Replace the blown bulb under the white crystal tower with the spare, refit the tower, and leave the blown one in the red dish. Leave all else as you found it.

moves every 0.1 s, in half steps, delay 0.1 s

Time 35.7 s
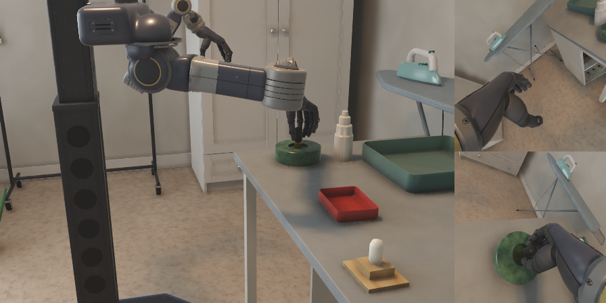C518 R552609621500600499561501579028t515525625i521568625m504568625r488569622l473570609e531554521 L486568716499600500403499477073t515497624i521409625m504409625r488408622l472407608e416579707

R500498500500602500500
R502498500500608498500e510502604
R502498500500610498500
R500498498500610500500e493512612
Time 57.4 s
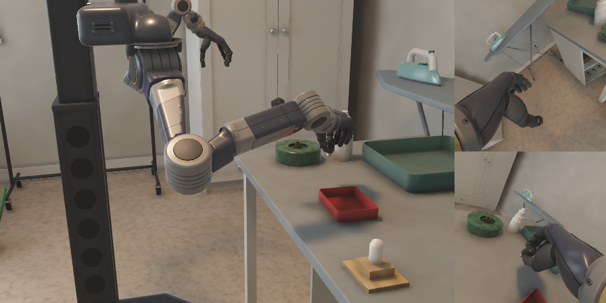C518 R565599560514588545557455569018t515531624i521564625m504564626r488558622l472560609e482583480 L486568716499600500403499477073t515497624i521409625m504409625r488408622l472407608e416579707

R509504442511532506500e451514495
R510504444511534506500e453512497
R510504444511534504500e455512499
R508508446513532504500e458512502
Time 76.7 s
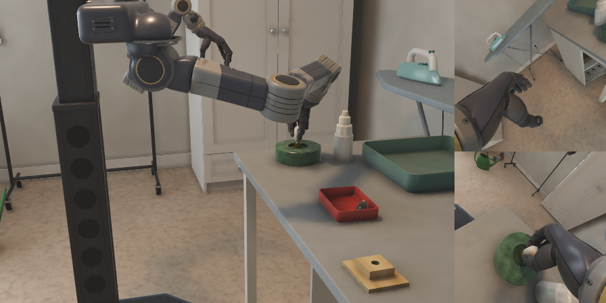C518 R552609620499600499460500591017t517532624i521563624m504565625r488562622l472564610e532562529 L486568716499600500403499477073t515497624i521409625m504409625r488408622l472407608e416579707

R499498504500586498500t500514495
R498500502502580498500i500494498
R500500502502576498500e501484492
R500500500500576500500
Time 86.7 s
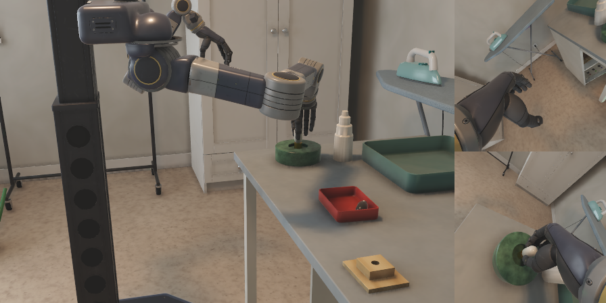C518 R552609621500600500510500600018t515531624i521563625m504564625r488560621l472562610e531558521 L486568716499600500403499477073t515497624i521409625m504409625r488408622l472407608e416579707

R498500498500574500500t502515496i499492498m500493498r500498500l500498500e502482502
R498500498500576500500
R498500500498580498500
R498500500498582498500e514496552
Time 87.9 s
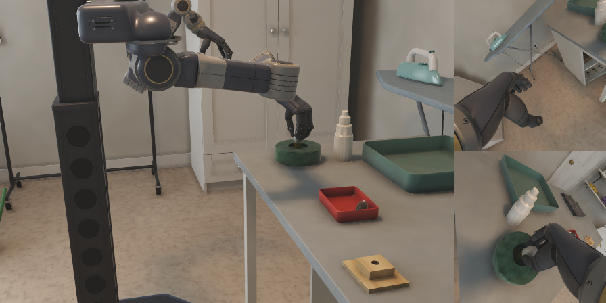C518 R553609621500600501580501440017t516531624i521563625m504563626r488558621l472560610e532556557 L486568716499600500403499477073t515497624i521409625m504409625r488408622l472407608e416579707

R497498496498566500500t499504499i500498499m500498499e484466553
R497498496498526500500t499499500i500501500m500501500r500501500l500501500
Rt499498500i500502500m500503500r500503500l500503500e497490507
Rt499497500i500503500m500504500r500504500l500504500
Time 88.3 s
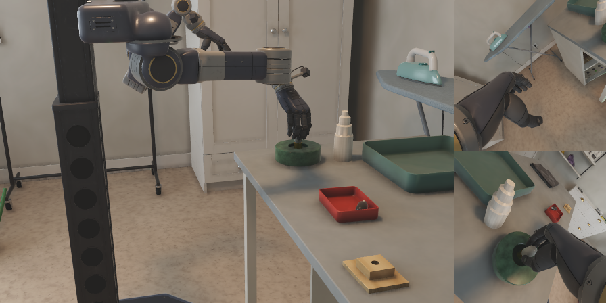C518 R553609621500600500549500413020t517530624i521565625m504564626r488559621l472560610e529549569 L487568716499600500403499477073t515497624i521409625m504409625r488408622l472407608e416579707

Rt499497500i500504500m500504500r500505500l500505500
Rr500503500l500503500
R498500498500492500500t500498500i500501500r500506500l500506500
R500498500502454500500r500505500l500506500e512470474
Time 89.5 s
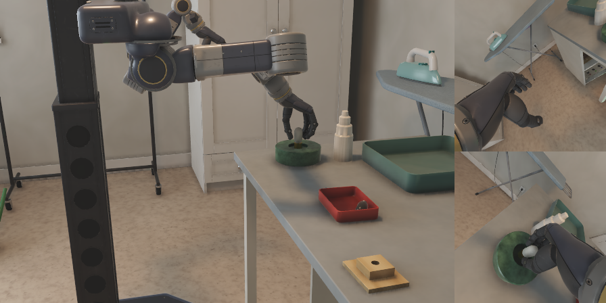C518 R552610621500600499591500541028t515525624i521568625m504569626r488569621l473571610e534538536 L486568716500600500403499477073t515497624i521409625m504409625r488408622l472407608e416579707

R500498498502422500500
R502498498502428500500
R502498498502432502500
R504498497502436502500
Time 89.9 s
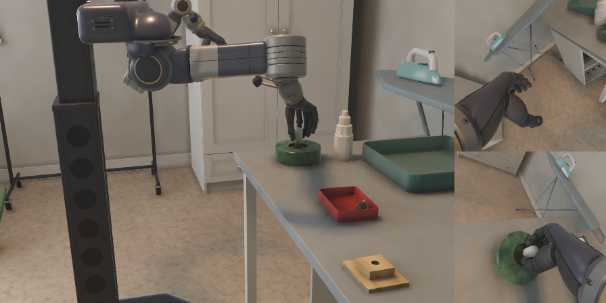C518 R551610621500600499557501582028t515525624i521568625m504569626r488569621l473571610e532538523 L486568716500600500403499477073t515497624i521409625m504409625r488408622l472407608e416579707

R502498498502436500500
R499498496502432500500e498572498
R500498498502424500500e497594519
R500498498500418498500t500502500i500498500m500497500r500497500l500498500e497594543
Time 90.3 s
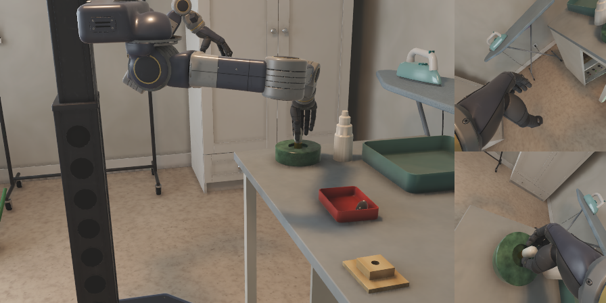C518 R552609621500600500503500600028t515525624i521568625m504569626r488569621l473571610e532549520 L486568716500600500403499477073t515497624i521409625m504409625r488408622l472407608e416579707

R499500496500408498500t500505499m500498499
R497502496500402500500t500503500m500497500r500499500
R497500496500426500500t500504500i500495500m500495500r500496500l500495500
R498498498500460500500t500499500r500496500l500495500
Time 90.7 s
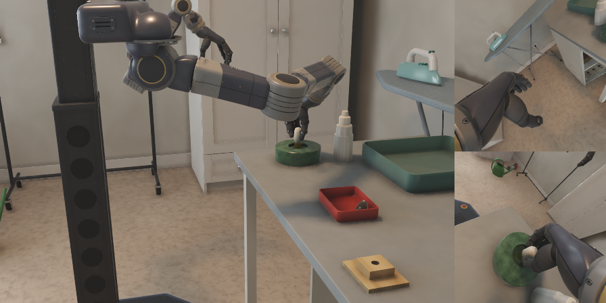C518 R552609621499600501440499580024t515527624i521566625m504566625r488567621l473569610e532562533 L487568716499600500403499477073t515497624i521409625m504409625r488408622l472407608e416579707

R500498498500490498500t500502500i500499500m500500499r500494500l500494500
R500498498500514498500t500508498i499499499m500500499
R500500498498552498500t500515496i499496498m500499498e496500450
R498500500498584498500t500515496
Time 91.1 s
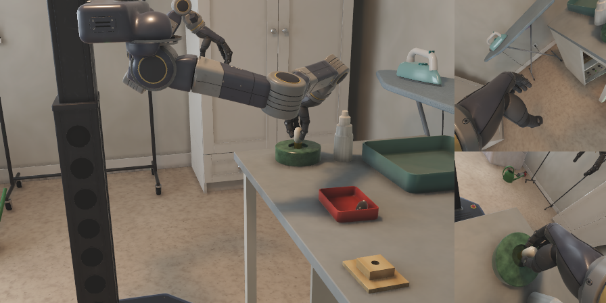C518 R552609620500600500440500580020t516528624i521563625m504564625r488561621l473563610e532561537 L486568716499600500403499477073t515497624i521409625m504409625r488408622l472407608e416579707

R498498500500592500500t501515496i500494498m501496499r500499500l500499500
R498498500502586500500t501515495i500493498m501495499e491484445
R498498500502582500500i500492498
R498498500502578500500t501515495r500499500e499476478
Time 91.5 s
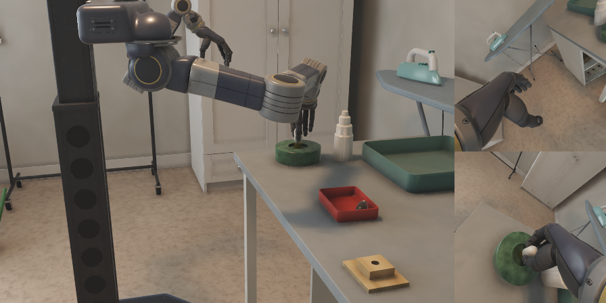C518 R552609621500600500502500600017t516531624i521563625m504564625r488560621l473562610e530560522 L486568716500600500403499477073t515497624i521409625m504409625r488408622l472407608e416579707

R498498500500574500500m500494498
R498498500500576500500t501515496
R498498500500578500500
R498498500500580500500
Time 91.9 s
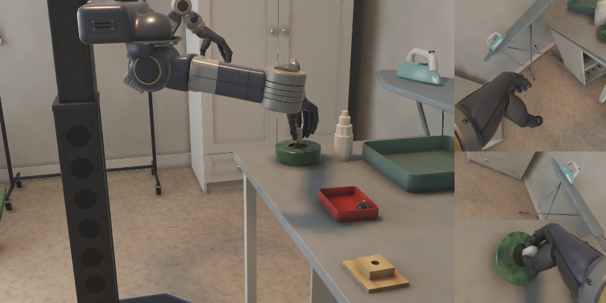C518 R552609621500600500556500583017t515531624i521563625m504564625r488559621l473561610e531555520 L486568716499600500403499477073t515497624i521409625m504409625r488408622l472407608e416579707

R500500500500590502500
R500498500500600500500
R500498498498604500500e509506600
R500498498498602500500
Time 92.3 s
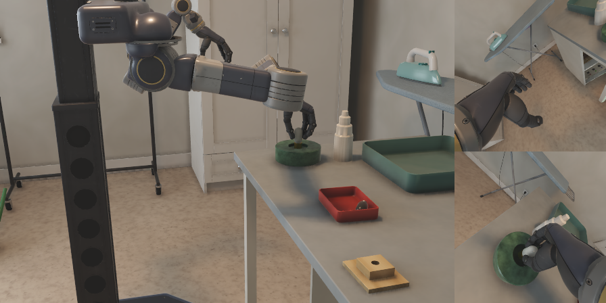C518 R552609622500600501596500528017t515531624i521563625m504564625r488559621l473561610e533557532 L486568716499600500403499477073t515497624i521409625m504409625r488408622l472407608e416579707

R500498498498588500500e496506594
R499498496498574500500
R499498494498568500500t504514496
R497498494498566502500e487504563
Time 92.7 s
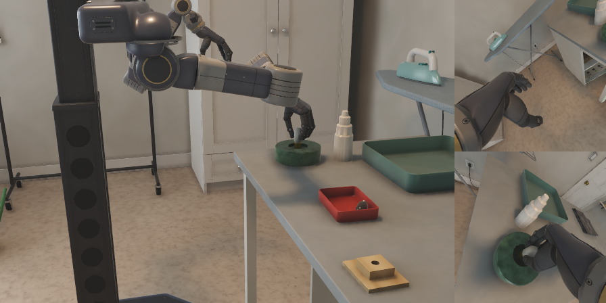C518 R553610622501600501594500466017t514531624i522563625m504564625r488559621l473561610e533558550 L486568716499600500403499477073t515497624i521409625m504409625r488408622l472407608e416579707

R497498494498564502500e491480558
R497500494498564500500e491464558
R497500494498566500500e488460556
R495498493500560502500e489462546
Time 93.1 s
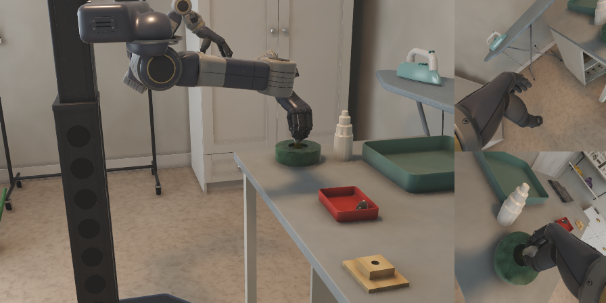C518 R553610622501600500567500426017t514532624i522561625m504565625r488559621l473561610e530555563 L487568716499600500403499477073t515497624i521409625m504409625r488408622l472407608e416579707

R493498493500538502500e492478526
Rt504513496m500491497
hold
hold
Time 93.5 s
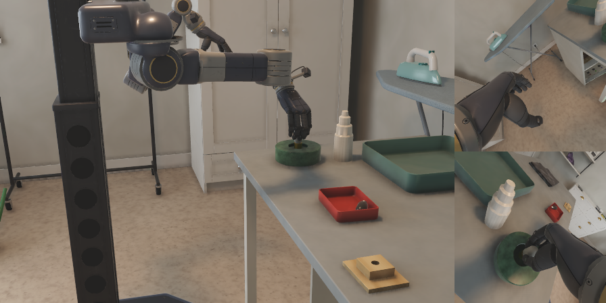C518 R553610622501600501548500412016t516532624i522561625m504565625r488559621l473561610e529550569 L487568716499600500403499477073t515497624i521409625m504409625r488408622l472407608e416579707

R497498496500500500500
hold
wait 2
R498498498500500500500
Rt500512496
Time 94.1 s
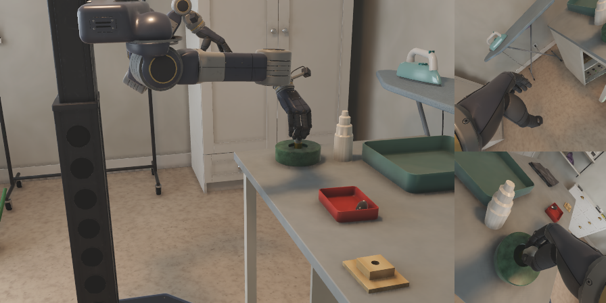C518 R554610622502600501548500412015t518533624i522561625m503565625r488559621l473561610e529550569 L487568716499600500403499477073t515497624i521409625m504409625r488408622l472407608e416579707

hold
R497498496
R498498498
hold
Rt499511496m501491496
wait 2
R495498497t499506498i499497499m501495498
R493498495500500502500t500501500i500499500m500499500
R491496495499500504500t500499500i500502500m500501500r500502500l500502500e500488500
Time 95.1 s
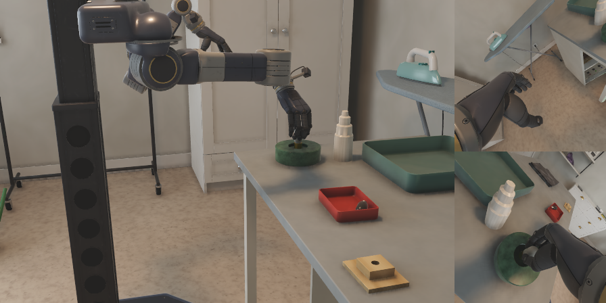C518 R554610622502600501548500412015t518533624i522561624m503565625r488559621l473561610e529550569 L487568716499600500403499477073t515497624i521409625m504409625r488408622l472407608e416579707

Rt500498500i500503500m500503500r500503500l500503500
Rt499497500i500503500m500504500r500505500l500505500
Rt498493500i500506500m500506500r500510500l500509500
R497500496t498493500i499506500m500504500r500510500l500509500
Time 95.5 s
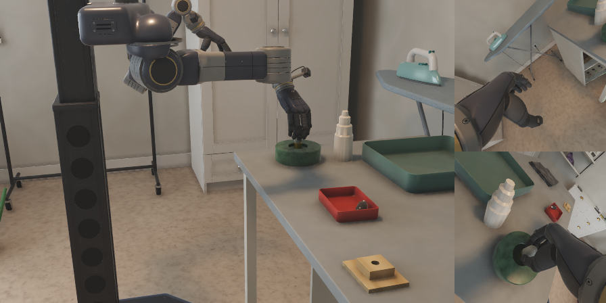C518 R553609622500600500548500412021t519530624i522565625m503568625r488562621l473564610e529549569 L486568716500600500403499477073t515497624i521409625m504409625r488408622l472407608e416579707

Rt498494500i499507500l500507500
Rt498497500i499503500
Rm501500500
Ri500499500
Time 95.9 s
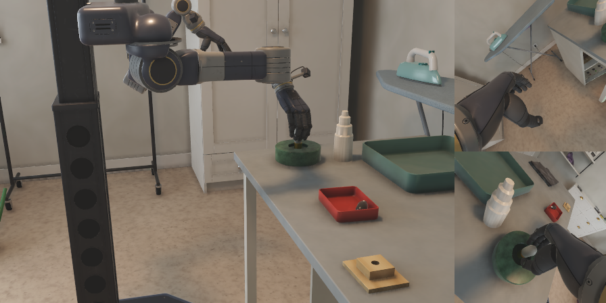C518 R553609621500600500548500412034t516523624i521572625m503571625r488572621l472574610e529549569 L486568716499600500403499477073t515497624i521409625m504409625r488408622l472407608e416579707

R499496496
R499488496500496500500t499498501i500502501m500502500r500502500l500502500e500480502
R498472498500486500500e503460495
R498456498502478500500t500495500i500505500m500505500r500505500l500505500e504444489
R500446498500472500500t500496500e502432484
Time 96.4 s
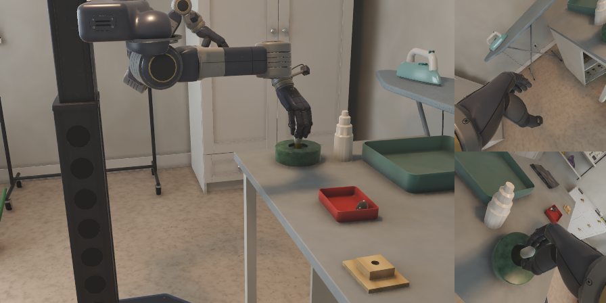C518 R553606621500600500552500415037t515521625i521573626m504573625r488573621l472575610e529544569 L486568716499600500403499477073t515497624i521409625m504409625r488408622l472407608e416578707

R506440497500468500500t500494500i500505500m500505500r500505500l500506500e499430482
R516442498500466500500t500496500i500503500e500446476
R526450498500466500500t500496500i500504500m500504500r500504500l500504499e502464471
R538456498500466500500e502472473
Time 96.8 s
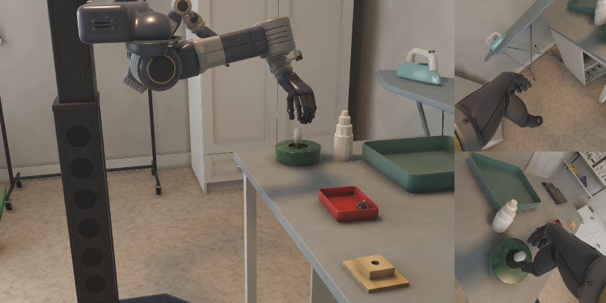C518 R554595621500600500571500429048t515515625i521578626m504578626r488578621l472581610e529531564 L486568716500600500403499477073t515497624i521409625m504409625r488408622l472407608e416579707

R548464497500466502500t500496500i500503500m500504500r500504500l500503500e502478473
R552468498500466500500t500497500i500502500
R554476498500466500500t500496500i500503500m500503500r500504500l500503500
R556482497502466500500m500502500r500502500
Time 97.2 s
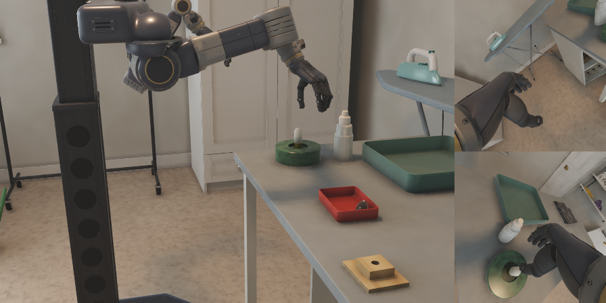C518 R565586621499600499587500450055t515512625i521582626m504582626r488583621l472585609e530525558 L486568716499600500403499477073t515497624i521409625m504409625r488408622l472407608e416579707

R558490495502466500500t500497500i500504500m500503500r500503500l500503500
R560496495500466500500e505504477
R556500497500468500500t500497500i500503500m500503500r500503500l501500500e503504483
R546500499502474498500l500501500
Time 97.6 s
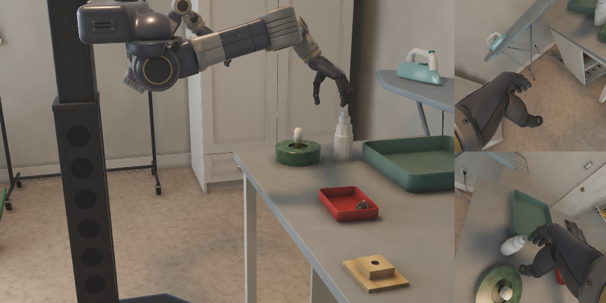C518 R578584621499600499597501474061t515509625i521585626m504585625r488586621l472588609e531526552 L486568716500600500403499477073t515497624i521409625m504409625r488408622l472407608e416579707

R534500497502480498500l500502500
R522498497502488500500
R510498498500494500500
R502500498
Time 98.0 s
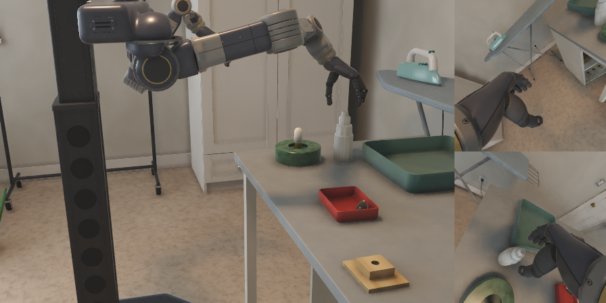C518 R586584621499600499599501490065t515507625i521587626m504587625r488588621l472589609e532527550 L486568716499600500403499477073t515497624i521409625m504409625r488408622l472407608e416579707

hold
hold
hold
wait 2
R499498496
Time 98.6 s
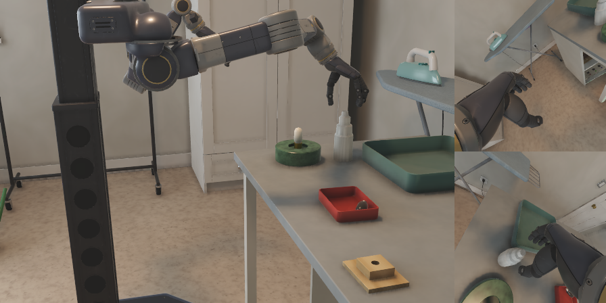C518 R587584621499600499600501491065t515507625i521587626m504587625r488588621l473588609e532527550 L486568716499600500403499477073t515497624i521409625m504409625r488408622l472407608e416579707

hold
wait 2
R498514500502500500500t500502500i500499500m500499500r500499500l500501500
R500530502504498497500t501508500i500496500m500498500r500498500l500499500
R500546500t500504500i500498500m500499500
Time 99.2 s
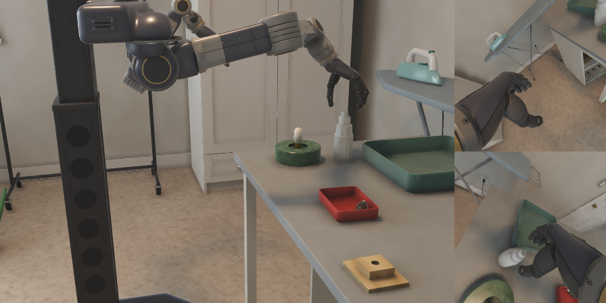C518 R587587622499600500600501491064t515507625i521586626m504587625r488587621l472589609e532528550 L486568716500600500403499477073t515497624i521409625m504409625r488408622l472407608e416579707

R500554498t501513499i500493500m500495499r500497500l500497500e505526505
R498558498t500502500i500498500m500499500e503524510
R498556498t500509499i500494500m500496500r500497500l500498500
R498544498t499495500i500501500m500499500
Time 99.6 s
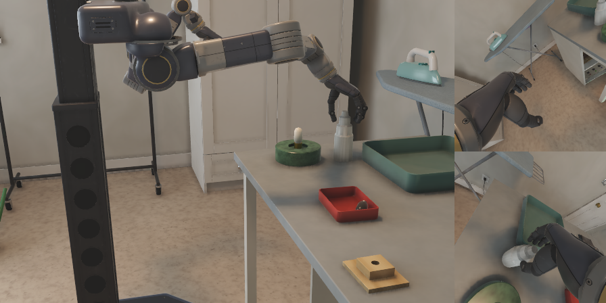C518 R587599622500600500600500492051t516516624i521581626m504583625r488584621l473585609e533533550 L486568716499600500403499477073t515497624i521409625m504409625r488408622l472407608e416579707

R498532498l500499500
R500520498t500493500
R498512498t500497500
R498504498
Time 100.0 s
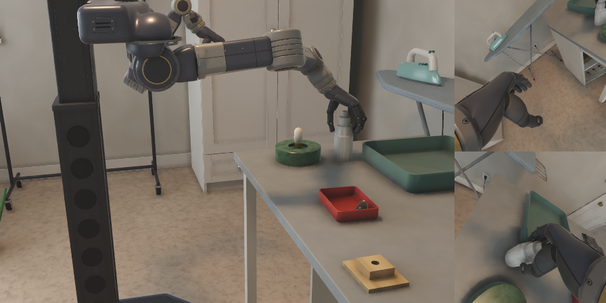C518 R587605622500600500600500492054t515513624i521582626m504582625r488583621l473584610e534538550 L486568716500600500403499477073t515497624i521409625m504409625r488408622l472407608e416579707

hold
Rt500505500i500496500m500496500r500496500l500497500
Ri500495500m500495500r500495500l500496500
Rt500505500i500495500r500495500
